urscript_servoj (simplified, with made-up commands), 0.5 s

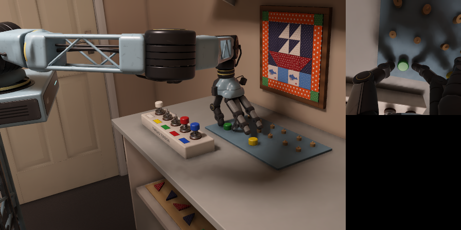R joints 35 92 81 96 -93 81 126, 748 125 33, 0 0 -100, 43 -90 0, 43, tips 0 -35 176, 30 124 157, 0 32 178, -30 125 157. Torso joints 563. Base. Camera 351 -1066 541, 15 93 -35, 98 -19 -8
servoj([0.6165, 1.5985, 1.4130, 1.6807, -1.6148, 1.4153, 2.1987])
rq_move(183)
set_thumb([0.000, -0.035, 0.176])
set_index([0.030, 0.124, 0.157])
set_middle([0.000, 0.032, 0.178])
set_ring([-0.030, 0.125, 0.157])
set_torso([0.563])
set_base([0.000, 0.000, 0.0000])

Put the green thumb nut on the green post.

servoj([0.6164, 1.5983, 1.4125, 1.6807, -1.6157, 1.4150, 2.1991])
rq_move(199)
set_thumb([0.000, -0.030, 0.176])
set_index([0.030, 0.125, 0.158])
set_middle([0.000, 0.026, 0.178])
set_ring([-0.030, 0.124, 0.157])
set_base([0.000, 0.000, -0.0001])
